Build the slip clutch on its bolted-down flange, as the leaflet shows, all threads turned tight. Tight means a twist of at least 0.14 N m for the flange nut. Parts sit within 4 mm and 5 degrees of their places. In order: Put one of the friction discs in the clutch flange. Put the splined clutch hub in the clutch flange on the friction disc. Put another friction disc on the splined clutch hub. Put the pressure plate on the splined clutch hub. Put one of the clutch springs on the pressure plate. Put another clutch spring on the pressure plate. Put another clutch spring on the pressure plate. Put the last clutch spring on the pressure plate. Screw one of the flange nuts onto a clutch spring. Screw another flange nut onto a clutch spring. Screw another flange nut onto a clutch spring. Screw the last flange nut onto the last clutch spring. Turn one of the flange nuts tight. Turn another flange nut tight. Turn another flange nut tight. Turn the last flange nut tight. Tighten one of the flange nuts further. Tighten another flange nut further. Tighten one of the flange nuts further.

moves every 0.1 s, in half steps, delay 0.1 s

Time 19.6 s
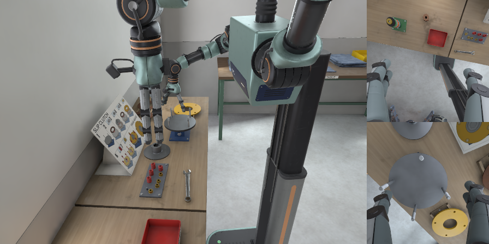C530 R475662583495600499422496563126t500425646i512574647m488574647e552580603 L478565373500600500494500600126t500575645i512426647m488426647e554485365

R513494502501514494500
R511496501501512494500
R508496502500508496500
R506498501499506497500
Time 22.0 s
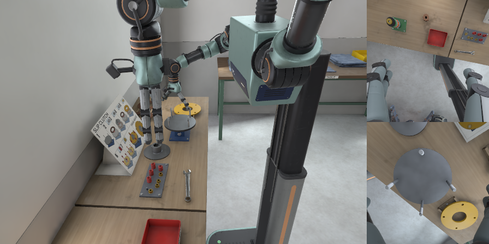C530 R478661583500600500430500571126t500398626i512600630m488600630e551579604 L478565373500600500494500600126t500575645i512426647m488426647e554485365

R490500558t500507506i500494503m500494503
R485502582t500505504i500495503m500495503
R488504602
R494504612502502501500t500512507i500491506m500491506
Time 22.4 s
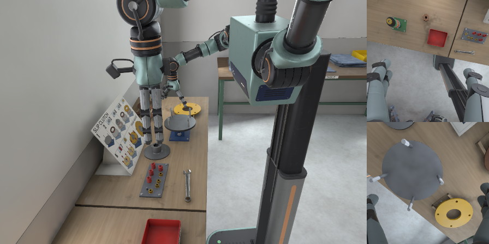C530 R476662595500600500430500571126t500407633i512593634m488593634e550576604 L478565373500600501494499600126t500575645i512426647m488426647e554485365

R503502607t500503502i500497502m500497502
R512502591t500511506i500490505m500490505
R513500567t500495497i500502498m500502498
R509500543t500495497
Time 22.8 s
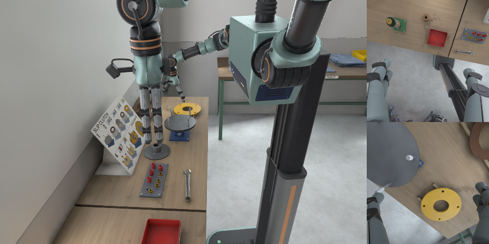C530 R475663617500600500430500572126t500414638i512586638m488586638e549576605 L478565373500600500494500600126t500575645i512426647m488426647e554485365

R506498519
Ri500503499m500503499
hold
hold
